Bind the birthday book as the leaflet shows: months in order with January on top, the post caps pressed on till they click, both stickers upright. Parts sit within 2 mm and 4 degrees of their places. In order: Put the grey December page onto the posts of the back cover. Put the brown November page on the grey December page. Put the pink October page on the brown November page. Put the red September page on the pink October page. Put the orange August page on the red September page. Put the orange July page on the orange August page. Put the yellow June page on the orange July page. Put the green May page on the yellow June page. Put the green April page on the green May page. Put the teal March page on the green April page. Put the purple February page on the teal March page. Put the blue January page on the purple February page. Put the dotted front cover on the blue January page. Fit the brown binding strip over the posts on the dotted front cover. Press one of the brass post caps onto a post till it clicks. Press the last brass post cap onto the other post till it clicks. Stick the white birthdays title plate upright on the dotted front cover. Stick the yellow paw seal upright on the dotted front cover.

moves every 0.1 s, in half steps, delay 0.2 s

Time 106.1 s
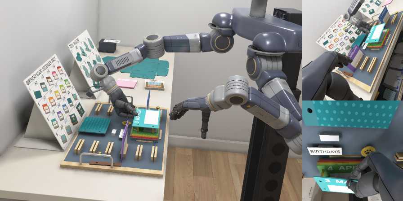C520 R497670675582519447502593536000t515540623i517551625m507545563r490543556l478541551e513610740 L544639585482597518570526433096t515512623i521394624m504394625r487393622l472396602e633636572

R502512502506500498500
R502510502508500498500
R502506502
hold
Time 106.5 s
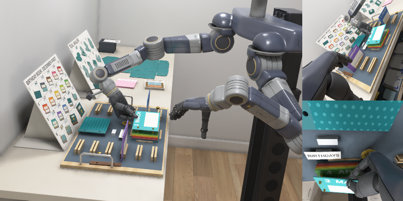C520 R497673675583520447503592540000t515540623i517551625m507545563r490543556l478541551e513611737 L544639585482597518570526433096t515512623i521394624m504394625r487393622l472396602e633636572

hold
hold
R502500502502500500500t503513496i502487495
R502500502506500500500t499500500i500499500
Rt500498500i500501500
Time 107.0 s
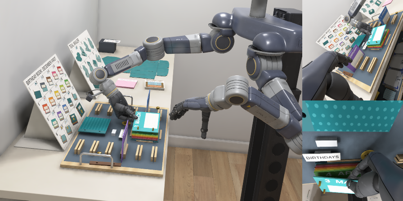C520 R497673675583521448503591541000t515540623i517551625m507545563r490543556l478541551e513611737 L544639585482597518570526433096t515512623i521394624m504394625r487393622l472396602e633636572

R500498504t501498500i500502500
R493496524500500508500t501497499i499504499
R484494541501500518500t501493500i498512500m500500502r500499502l500499502
R478490537500500526500t500491500i498513499m500498506r500497503l500499504
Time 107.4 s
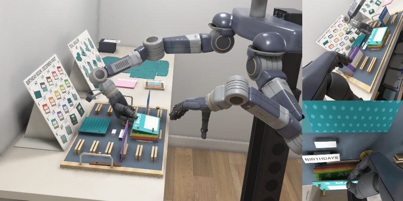C520 R497674676582523448502590543000t514536624i516554626m507545563r490543556l478541551e513611736 L544639585482597518570526433096t515512623i521394624m504394625r487393622l472396602e633636572

R477486521500498530500t500495501i499508500m500499505r500499505l500499503e500458536
R482480495500496534500i500502500m500499507r500499503l501499505e499456524
R490476469498492536500m500501504r500500502
R495474454498490536500r500500502l501499504
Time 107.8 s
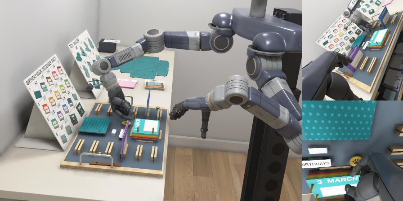C520 R492672682577539449483588544011t514529624i515565625m507544568r490541560l478540555e513605746 L544639586482597518570526433096t515512623i521394624m504394625r487393622l472396602e633636572

R497474446498490536500i500499500m500500502r500500502l500500502
R498474440496492536500r500500502
R500474438496492536500r500500502l500500501e497460478
R502472438496490536500m499500502r500500502
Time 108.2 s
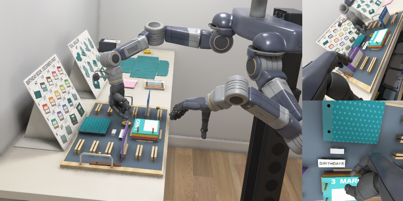C520 R490667671567558454457581540010t515529624i515565625m507544572r490541563l478539559e513597747 L544639585482597518570526433096t515512623i521394624m504394625r487393622l472396602e633636572

R502470438498490536500r500500502
R504472438496492536500
R505472440496492534500r500499501
R505474442496490534500e502464458
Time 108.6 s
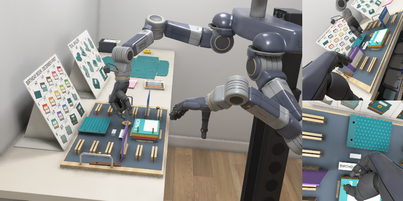C520 R489662657552574456434567534010t515529624i515565625m506544574r490541565l478539560e512588741 L544639585482597518570526433096t515512623i521394624m504394625r487393622l472396602e633636571

R503476444496490536500
R505478444494490536500
R507480448494490536500
R509484452496488536500
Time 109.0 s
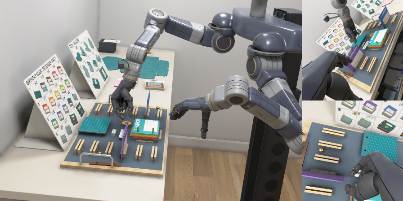C520 R489656642532585457414545525010t515529624i515565625m506544574r490540566l478539560e513579731 L544639585482597518570526433096t515512623i521394624m504394625r487393622l472396602e633636572

R509490454496488534500e508482458
R508496458494488534500e508486460
R508500464494488536500e508490464
R508506472494486534500e506498468
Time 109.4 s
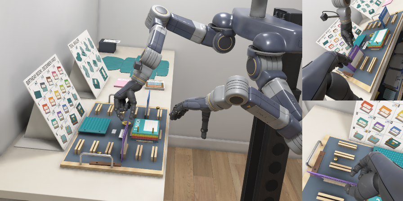C520 R490654632515589456404524517010t515529624i515565625m506544574r490540566l478539560e515576724 L544639585482597518570526433096t515512623i521394624m504394625r487393622l472396602e633636572

R507512478494486532500e504506474
R505510490495492520500
hold
hold
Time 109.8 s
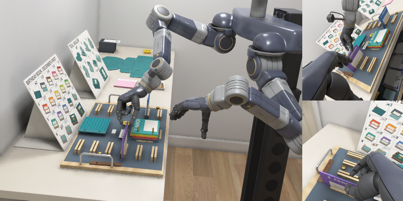C520 R490657625497588453400500506010t515529624i515565625m506544574r490540566l478539560e516575717 L544639585482597518570526433096t515512623i521394624m504394625r487393622l472396602e633636571

hold
R504510502t500504500i500496500
R504520500502502498500t500505500
R502520500t500505500i500495500
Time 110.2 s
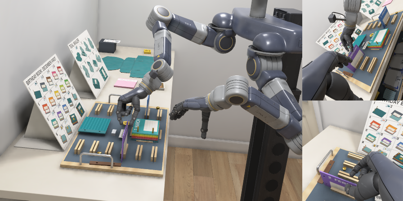C520 R490657626497588453400500506010t515530624i515565625m506544574r490540566l478539560e516575717 L544639585482597518570526433096t515512623i521394624m504394625r487393622l472396602e633636571

R502514502500500500500t500505500i500495500
R502508504t500505500i500495500
Rt500505500i500495500
R502500502t500505500i501495500
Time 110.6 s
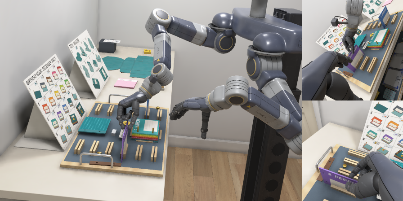C520 R491661625498589454400501506000t515537625i516558626m506544574r490540566l478539560e515579716 L544639585482597518570526433096t515512623i521394624m504394625r487393622l472396602e633636571

Rt500505500i501495500
Rt501505498i501494498
R500496502t502515494i503485493m501500497r500501498l501500498
R502478502t503524488i505476487r500500497e504484502
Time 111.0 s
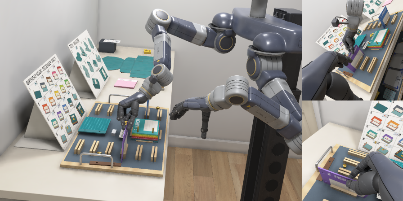C520 R491661625497588453400501506000t515540625i516555626m506544574r490540566l478539560e515579716 L544639585482597518570526433096t515512623i521394624m504394625r487393622l472396602e633636571

R502456504500500498500t503526488i504475487m500500497r500500497l501500497e506470508
R499444510501502488500i504475487m500500497r500500497e505466520
R497446518501502476500m500500497r500500497l501500497e504468532
R496458528502504468500m500500497r500500497
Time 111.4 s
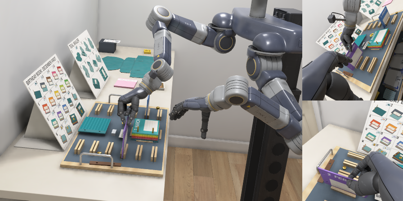C520 R491655626499589454400503507000t515541624i517553625m506544571r490540563l479539557e516576717 L544639585482597518570526433096t515512623i521394624m504394625r487393622l472396602e633636571

R498470536502504464500m500500497r500500497l500500498
R502480542504504462500m500500497r500501497l500500498
R503488544504504464500
R503496546502504464500t505524488m500500497l500501498
